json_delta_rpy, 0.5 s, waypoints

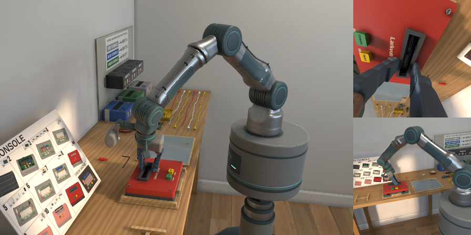R 597 225 63, -1 -36 -93, 93 -34 13, 32. Base. Camera 745 1328 660, -22 -91 -35, -98 22 4

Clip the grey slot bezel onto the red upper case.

{"arm": {"position": {"x": -0.4, "y": -2.0, "z": -14.0}, "rotation": {"roll": 0.1, "pitch": 0.3, "yaw": -0.7}, "grip": 0.27}, "base": {"forward": 0.1, "left": 0.4, "turn_left": 0.0}}
